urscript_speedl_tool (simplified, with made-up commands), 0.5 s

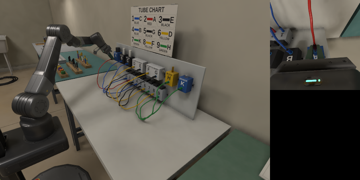R -202 353 1338, 47 82 33, -59 0 81, 12. Base. Camera 1422, 1 45 89, 100 -1 0

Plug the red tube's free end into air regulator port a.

speedl(in_tool([-0.036, 0.000, 0.023, -0.01, -0.01, 0.01]), a=5)
rq_move(254)
set_base([0.000, 0.000, 0.000])
